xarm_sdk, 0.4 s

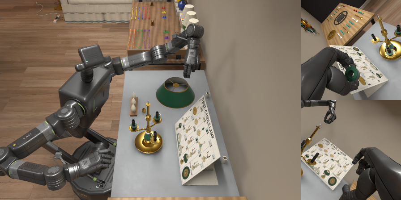R 369 -372 296, 47 52 -71, 48 52 70, 37, tips 15 11 113, 15 83 114, 6 44 74, -10 40 66, -21 39 59. L 566 199 411, 0 0 -100, -17 99 0, 28, tips 15 -24 124, 24 -67 126, 6 -67 125, -10 -43 56, -22 -42 51. Base. Camera 732 -849 1197, -25 68 -69, 94 34 0
right.set_servo_cartesian([368.9, -372.5, 296.3, 135.2, -0.4, 137.3])
right.set_gripper_position(330)
right.move_thumb(15.2, 11.1, 113.3)
right.move_index(15.1, 83.0, 114.2)
right.move_middle(6.3, 43.9, 74.2)
right.move_ring(-9.8, 40.4, 66.2)
right.move_little(-21.4, 39.2, 59.3)
left.set_servo_cartesian([565.6, 199.5, 411.1, -180.0, 0.2, -170.4])
left.set_gripper_position(246)
left.move_thumb(14.8, -24.2, 124.2)
left.move_index(24.3, -66.7, 125.5)
left.move_middle(5.9, -67.4, 125.1)
left.move_ring(-9.9, -43.2, 55.6)
left.move_little(-21.9, -42.1, 51.1)
base.move(0.0, 0.0, 0.0)

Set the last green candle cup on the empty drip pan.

right.set_servo_cartesian([368.5, -372.3, 296.7, 135.2, -0.4, 137.3])
right.set_gripper_position(328)
right.move_thumb(15.1, 11.1, 113.3)
right.move_middle(6.3, 43.9, 74.3)
right.move_ring(-9.9, 40.2, 65.8)
right.move_little(-20.8, 38.9, 59.5)
left.set_servo_cartesian([524.0, 126.7, 427.0, -179.7, -0.3, -179.6])
left.set_gripper_position(114)
left.move_thumb(16.0, -40.0, 120.3)
left.move_index(22.3, -57.7, 122.5)
left.move_middle(5.8, -60.2, 122.1)
left.move_ring(-10.0, -43.5, 55.4)
left.move_little(-21.1, -41.3, 51.8)
